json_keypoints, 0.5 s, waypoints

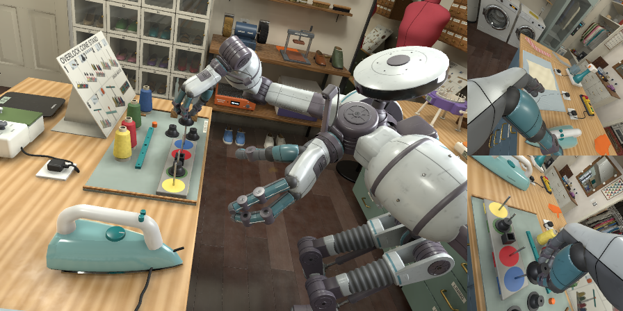R 750 -106 1033, 24 -19 -95, 75 66 6, 18, tips 21 36 153, 34 75 155, 9 75 154. L 603 433 1163, 89 -13 -43, -4 -97 22, 119, tips 21 14 152, 30 -130 154, 6 -130 154. Base. Camera 684 951 1523, -9 -85 -51, -98 0 18
{"right": {"points": [722.1, -83.8, 1147.3, 736.1, -119.0, 1031.8, 764.8, -93.8, 1033.9], "thumb": [20.8, 36.3, 153.1], "index": [34.0, 74.5, 155.2], "middle": [9.2, 75.4, 154.3]}, "left": {"points": [495.7, 449.2, 1214.6, 600.5, 365.7, 1178.9, 605.5, 501.0, 1147.7], "thumb": [21.4, 13.5, 151.9], "index": [29.9, -129.6, 153.6], "middle": [5.8, -130.1, 154.5]}, "base": [0.0, 0.0, 0.000]}

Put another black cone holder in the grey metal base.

{"right": {"points": [726.4, -91.4, 1114.1, 741.2, -115.3, 996.8, 758.7, -99.9, 998.2], "thumb": [22.9, 54.2, 148.2], "index": [32.0, 63.7, 151.7], "middle": [8.7, 67.5, 151.2]}, "left": {"points": [495.9, 449.3, 1214.3, 600.7, 365.8, 1178.5, 605.7, 501.2, 1147.3]}, "base": [-0.1, 0.2, 0.000]}
